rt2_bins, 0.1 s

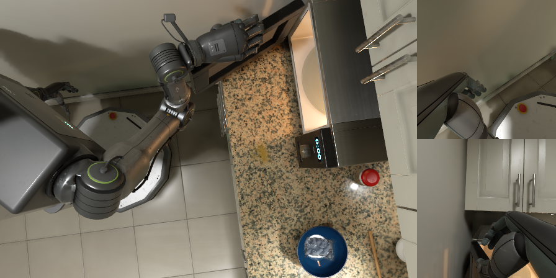R 647 -280 1247, 78 -3 -63, 41 -73 55, 29, tips 18 32 148, 25 79 149, 5 80 149, -15 80 145, -33 83 130. L 125 293 489, -13 -47 -87, -76 -51 39, 114, tips 18 13 147, 25 -124 148, 5 -125 149, -15 -125 145, -33 -123 122. Camera 286 -434 2098, 6 5 -100, 61 -79 0

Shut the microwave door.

0 134 140 123 122 141 131 189 128 128 128 128 128 128 128 128 128 128 128 128 128 128 128 128 128 128 128 128 128 0 128 128 128 128 128 128 128 128 128 128 128 128 128 128 128
